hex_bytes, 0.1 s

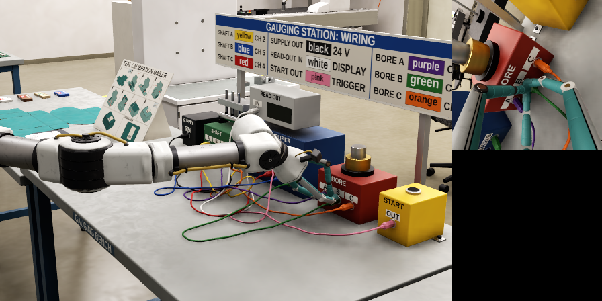R 251 547 1454, 67 63 39, -54 78 -32, 0, tips 0 2 192, 7 -4 196, -7 4 196. Base. Camera 1447, 0 28 96, 100 1 0

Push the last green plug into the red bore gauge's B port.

800800800800800800F7E8007598408AC863868739878861800800800
